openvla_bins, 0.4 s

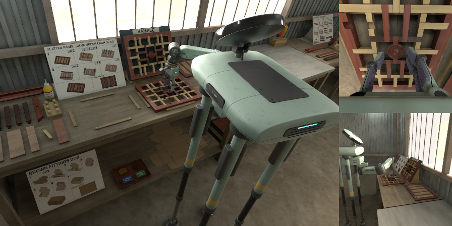R 1 -176 1481, -11 77 63, -53 -58 62, 57. Base. Camera 861, 11 -77 -63

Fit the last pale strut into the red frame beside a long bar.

130 109 112 128 128 128 121 128 128 128
